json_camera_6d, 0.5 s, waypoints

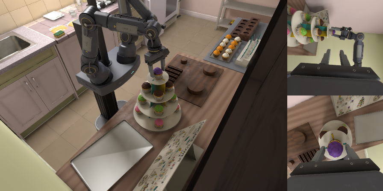R 75 -127 982, 15 76 63, -77 49 -41, 68. L 46 -371 1169, -4 75 -66, -6 -66 -75, 31. Base. Camera 988, -4 -68 -73
{"right": {"position": [0.075, -0.127, 0.982], "rotation": [0.616, 0.428, -0.662, -0.774, 0.486, -0.406], "gripper": 0.068}, "left": {"position": [0.046, -0.371, 1.169], "rotation": [0.997, -0.004, -0.071, -0.056, -0.664, -0.746], "gripper": 0.031}, "base": [0.000, 0.000, 0.000]}

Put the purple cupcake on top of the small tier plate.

{"right": {"position": [0.064, -0.148, 0.970], "rotation": [0.615, 0.428, -0.662, -0.774, 0.486, -0.406], "gripper": 0.069}, "left": {"position": [0.046, -0.371, 1.169], "rotation": [0.997, -0.005, -0.071, -0.057, -0.664, -0.745], "gripper": 0.031}, "base": [0.000, 0.000, 0.000]}
